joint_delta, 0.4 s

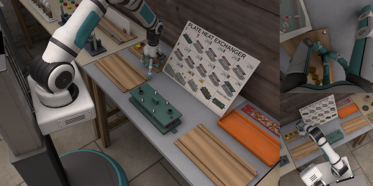R joints -25 48 91 0 40 -103, 591 249 8, 1 0 -100, -62 78 0, 10, tips 0 -13 132, 108 -35 134, 7 10 133, -7 10 133, -106 -34 135. Torso joints 667. Base. Camera 50 -701 886, 31 63 -71, 90 -43 2

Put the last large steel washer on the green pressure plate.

R500480505501518499490t500502499i495502504m498498498r501498499l501500500
